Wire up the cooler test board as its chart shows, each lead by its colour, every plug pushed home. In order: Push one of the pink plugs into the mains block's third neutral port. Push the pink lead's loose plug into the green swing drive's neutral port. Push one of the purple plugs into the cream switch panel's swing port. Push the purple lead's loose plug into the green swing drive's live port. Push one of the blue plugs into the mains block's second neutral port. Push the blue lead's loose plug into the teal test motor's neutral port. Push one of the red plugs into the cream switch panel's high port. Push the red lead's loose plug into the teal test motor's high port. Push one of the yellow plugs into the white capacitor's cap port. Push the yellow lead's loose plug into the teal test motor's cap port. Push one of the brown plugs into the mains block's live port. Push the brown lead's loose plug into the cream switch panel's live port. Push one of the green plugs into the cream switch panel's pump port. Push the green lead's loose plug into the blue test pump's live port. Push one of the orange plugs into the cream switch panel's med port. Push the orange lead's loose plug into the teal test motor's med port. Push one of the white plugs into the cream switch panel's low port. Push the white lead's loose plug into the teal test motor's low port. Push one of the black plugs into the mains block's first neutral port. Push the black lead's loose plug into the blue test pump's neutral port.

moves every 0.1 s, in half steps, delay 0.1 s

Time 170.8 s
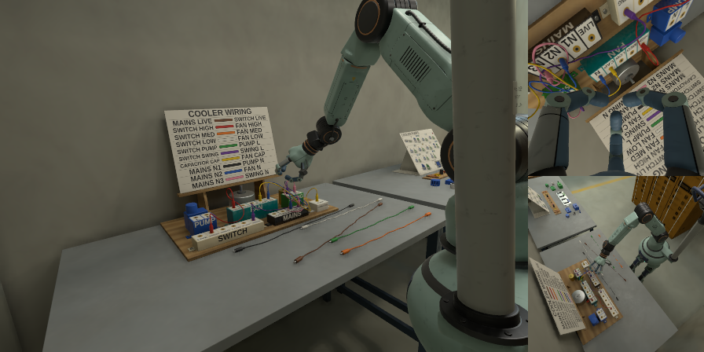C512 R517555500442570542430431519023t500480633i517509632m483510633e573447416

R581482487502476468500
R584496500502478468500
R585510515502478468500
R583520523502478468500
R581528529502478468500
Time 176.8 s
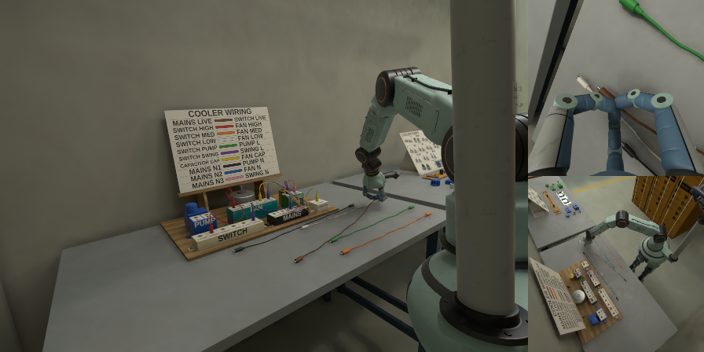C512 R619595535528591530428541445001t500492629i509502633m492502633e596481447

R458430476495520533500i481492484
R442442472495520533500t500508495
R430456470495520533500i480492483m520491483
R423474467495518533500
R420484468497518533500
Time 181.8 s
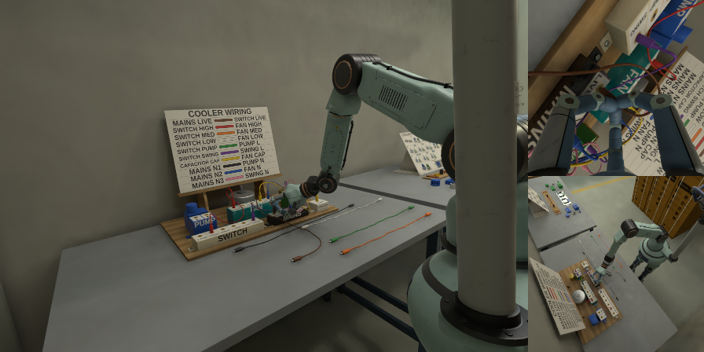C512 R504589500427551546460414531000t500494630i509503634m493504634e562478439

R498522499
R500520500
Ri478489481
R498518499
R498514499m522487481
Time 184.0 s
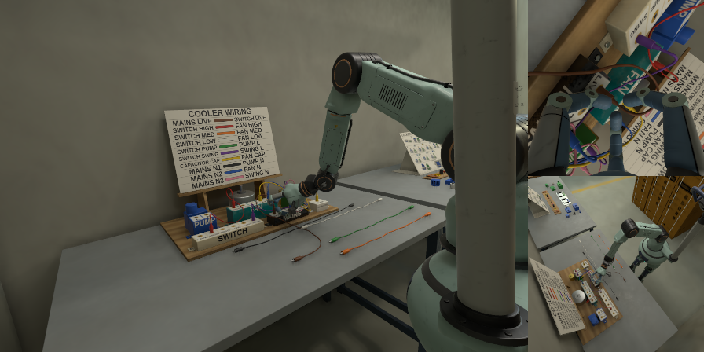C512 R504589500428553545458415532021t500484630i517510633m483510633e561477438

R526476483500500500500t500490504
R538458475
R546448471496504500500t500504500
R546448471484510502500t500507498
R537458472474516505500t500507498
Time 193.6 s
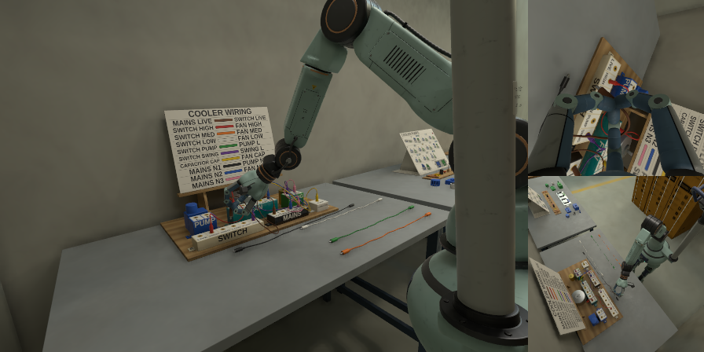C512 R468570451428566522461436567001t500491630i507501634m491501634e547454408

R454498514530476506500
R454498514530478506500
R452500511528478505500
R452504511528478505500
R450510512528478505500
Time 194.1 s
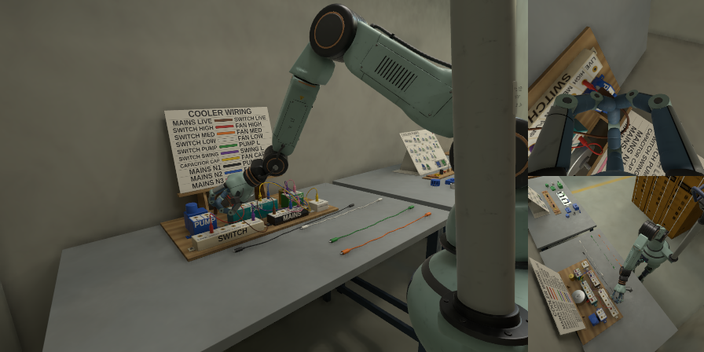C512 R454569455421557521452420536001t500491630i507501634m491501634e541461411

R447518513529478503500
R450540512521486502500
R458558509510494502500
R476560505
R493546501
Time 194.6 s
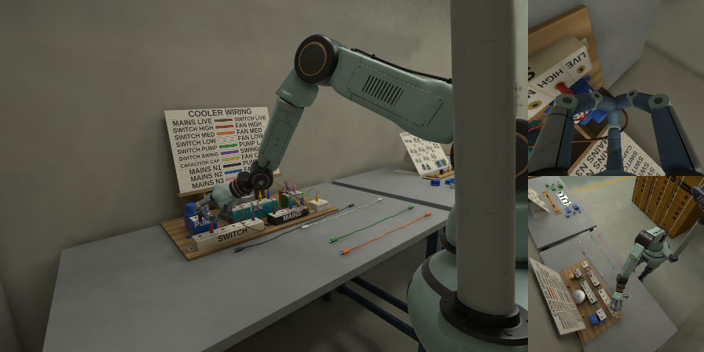C512 R441578458416551519450414511000t500491630i507501634m491501634e533474416

R502526501
R502508501
hold
hold
R501502498
R501506498
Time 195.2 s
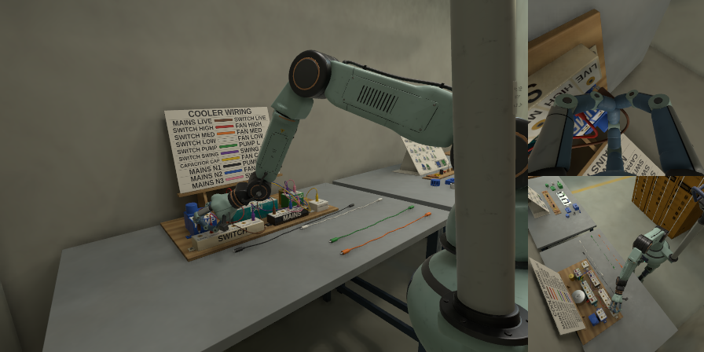C512 R440584458416551520450414511000t500491630i507501634m491501634e530480417

R501510498499500497500
R500510500
R500510500
R500510500
R500512500
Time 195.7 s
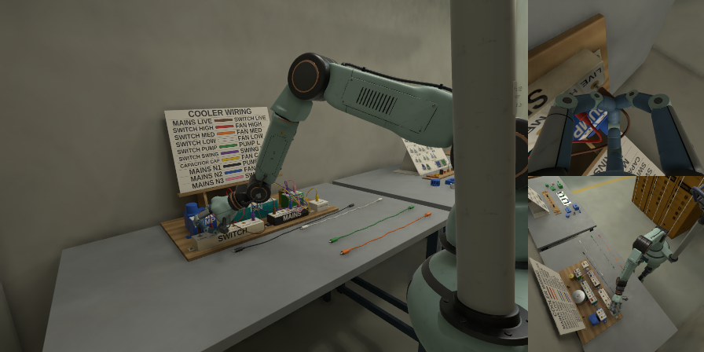C512 R440587458417552519450414512000t500491630i507501634m491501634e530481417

R500514500
R500516500499500497500
R500518500
R500520500t500509494
R500522500499500497500i478489480
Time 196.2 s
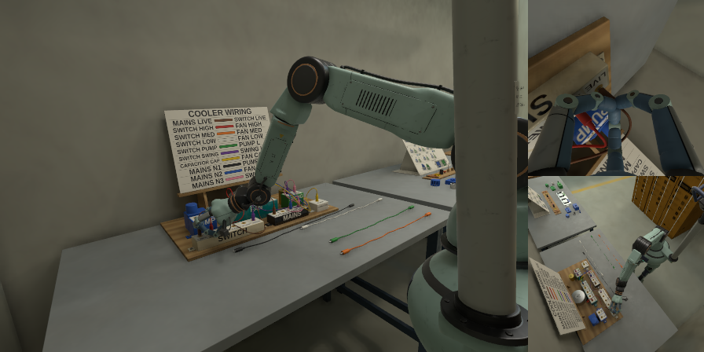C512 R440589458417552519449415512000t500492630i507503635m491503634e529483418

R500524500
R500520500m522490481
Ri477488480
Rm522489481
R500514500t500508493
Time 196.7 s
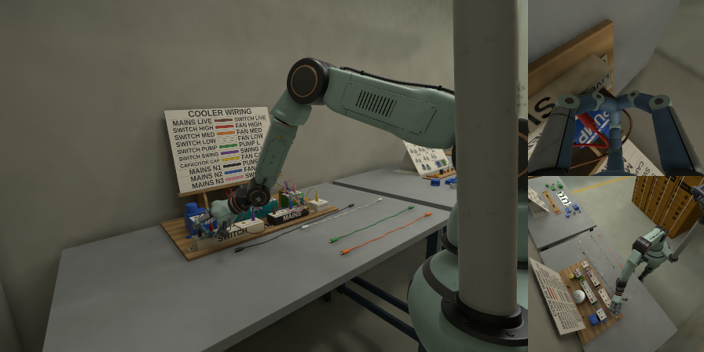C512 R440590458418553519448415512000t500493630i507503635m491503635e529483418

R500508500
R500504500
R500500500i477488479m522489480
hold
hold
Rt500509493
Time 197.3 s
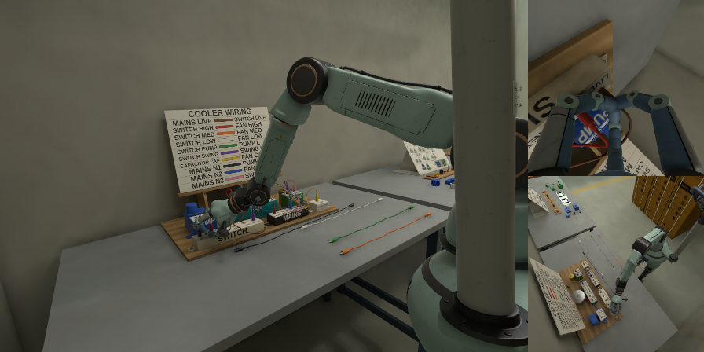C512 R440590458417553519448415512000t500492630i507502635m492502635e529483418

Rt500505496i484493486m516494486
R500500500t500496500i498501494m503501494
Rt500489503i508507498m493507498
Rt500488503i510508498m492508498
Rt500488503i510507500m491507500
Rt500490502i505503500m496503500
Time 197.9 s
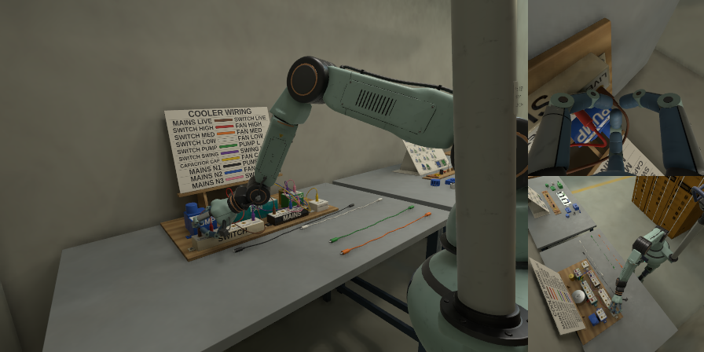C512 R440589458417553519448415512016t500485631i514508632m486508632e529483418

Rt500491502i501501500m498501500
R504506500m499501501
R512496498t500492503
R521482496t500492503
R538466492m500499500
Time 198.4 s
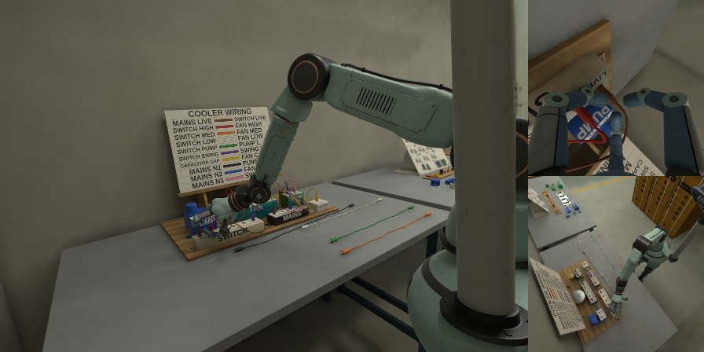C512 R442587457418554519448416512026t500476633i517510632m483510633e531480417

R552450489499502502500t500502500m501499500
R560444485492508499500t500505499
R560442485484516498500t500505499
R558454491478522495500t500503499
R556466495474524494500
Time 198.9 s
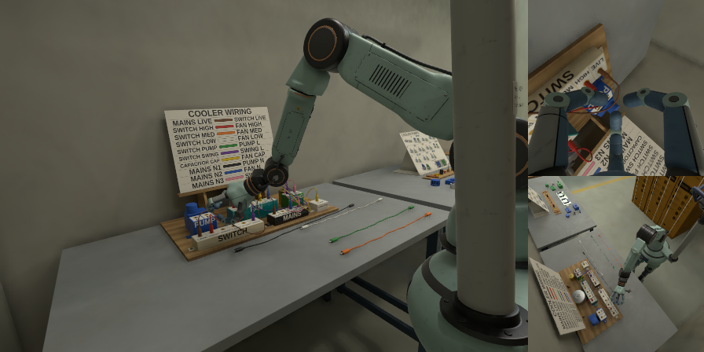C512 R456574454420556522449417524023t500480633i517510632m483509633e539465414

R556476499472524495500t500501500
R558486502472526495500
R559494504473526493500
R560498507474526494500
R559502509474526496500
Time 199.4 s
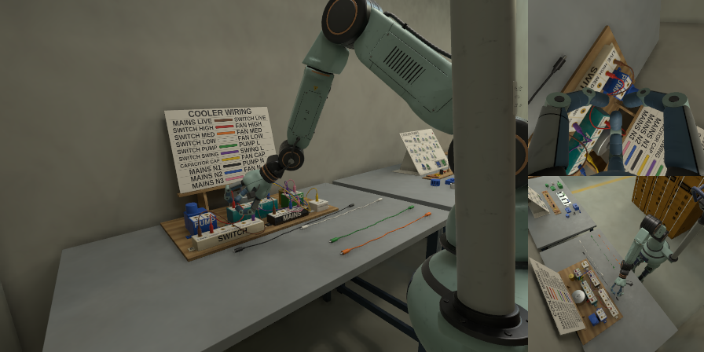C512 R474570455430566525456431558022t500481633i517510632m484509633e550452409

R561504510472526495500
R561506510473526493500
R559506509474524494500
R559508509474526494500
R558508511474526494500
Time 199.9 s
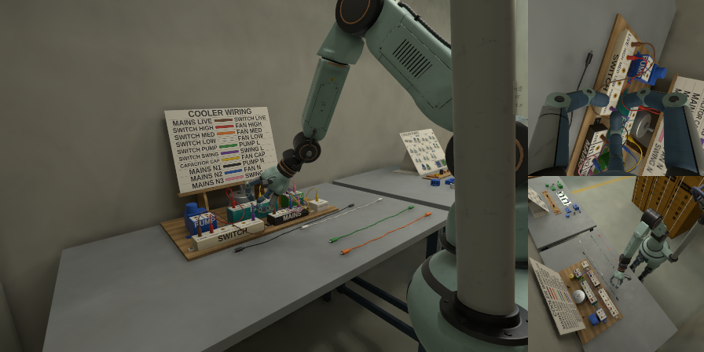C512 R492571457439576524471451582022t500481633i517510632m484509633e558448409

R561508510472526495500
R561506510472526495500
R561506510473526493500
R559508509473526493500
R559508509474526494500
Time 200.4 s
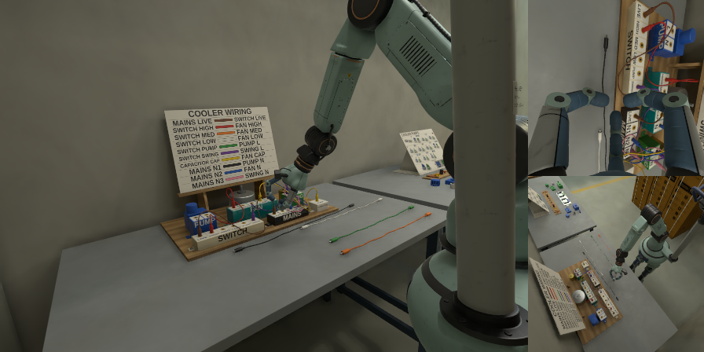C512 R507573460447583519490472595022t500481633i517510632m484509633e563446410

R561508510473526493500
R561508510472526495500
R562508512473526493500
R563508510473526493500
R561508510473526493500
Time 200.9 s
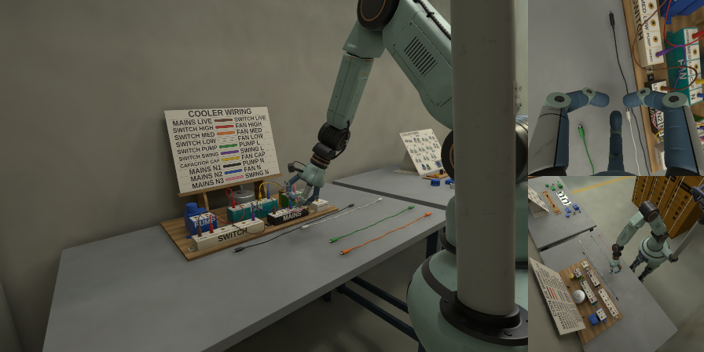C512 R525575463455589509516499599022t500481633i517510632m484509633e571446413

R561506510473526493500
R562506512474526494500
R561508510474526494500
R561508510474526494500
R562508512473526493500
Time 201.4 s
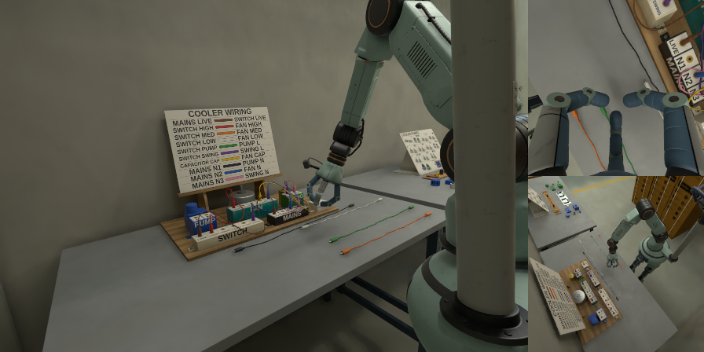C512 R543577465460592496541521589022t500481633i517510632m484509633e577448419

R560508511474526494500
R559512509474526494500
R557516508474526494500
R550528505473526493500
R540540501474526496500
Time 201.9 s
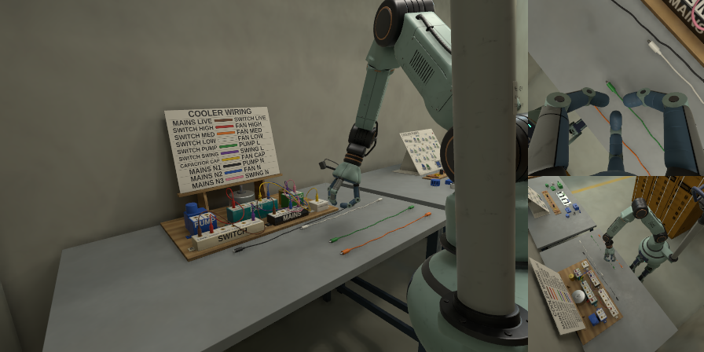C512 R557580467462591485561537570022t500481633i517510632m484509633e583451424

R519550495476522495500
R500552489481520494500
R487546488486514497500
R487538490492508499500
R491522494
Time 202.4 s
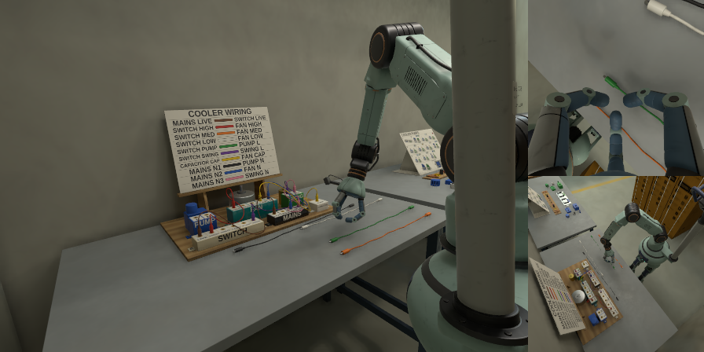C512 R559593465461588474573547550022t500481633i517510632m484509633e585462435

R496506498500502500500
hold
R500500500
R499504497
R490518492
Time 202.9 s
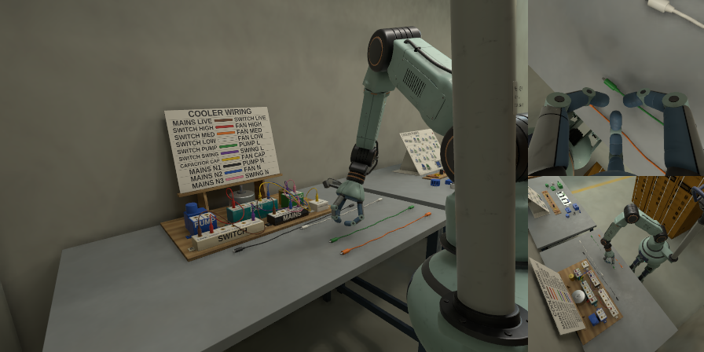C512 R559595464461588475574547549022t500481633i517510632m484509633e584464436

R483534484500502500500
R480546481
R482550482500504500500
R487542488
R493532495
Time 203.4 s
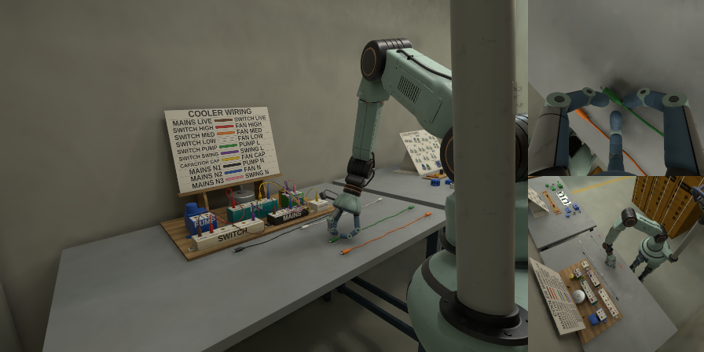C512 R554606460460588475575547547022t500481633i517510632m484509633e580471441

R498516499
Ri501501502
hold
Rm499503502
Ri501502503
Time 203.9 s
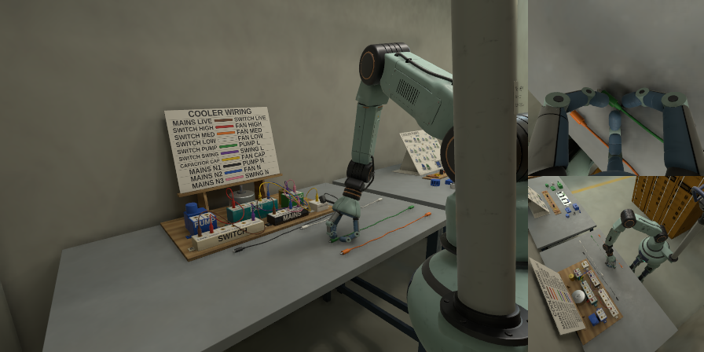C512 R554607460460588476575547547021t500480632i516508631m484507631e580472441

Rt500504501i497500502m503501502
Ri497499502m504500502
Rt500504500i496499501m504499501
Rt500504500i496498500m504499500
Ri496498500m504498500
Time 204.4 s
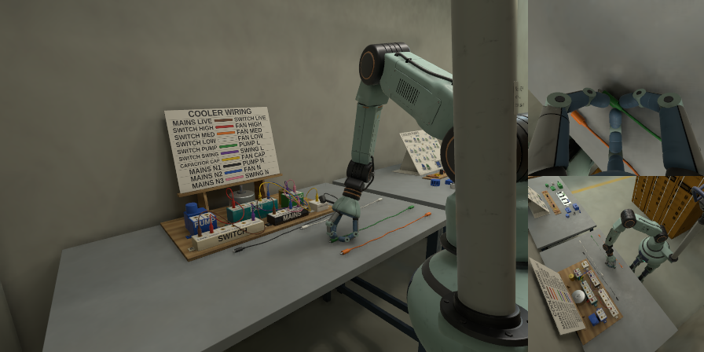C512 R554607460460588475575547547014t500482632i512506632m488506632e580472441

Ri496498500m504498500
Rt500499501i496498500m500501500
Ri496498500
Rt500503499i494497496m506497496
Rt500509496i488494490m513494491
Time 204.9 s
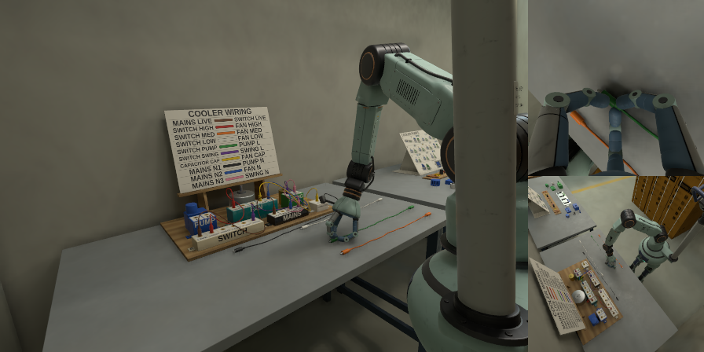C512 R554607460460588475575547547011t500481631i509504633m489505632e580472441

R501506498t500513493i483492485m518491486
R502490501500498500500
R504472502502496501500t500507498
R507454503511492500500t500506499i482494486m517493487
R509446504517486500500
